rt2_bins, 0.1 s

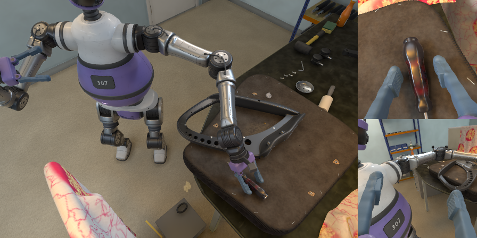R 373 -63 469, -51 86 -7, 80 45 -40, 100. L 611 702 144, 50 50 -71, 70 -71 0, 50. Camera 941 490 983, -58 -9 -81, -11 99 -3

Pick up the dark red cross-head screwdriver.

0 128 128 128 128 128 128 0 128 128 127 128 128 128 128
